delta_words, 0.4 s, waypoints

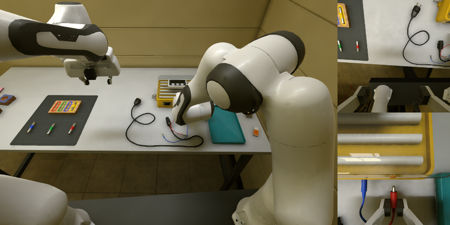R 123 681 692, 0 90 44, 100 0 -1, 10. L -295 420 578, 0 100 0, 100 0 6, 80. Camera 735, 0 72 69, 100 0 0

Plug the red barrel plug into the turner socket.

R left 1 down 2 away 2 tipaway 0 close 10 L right 0
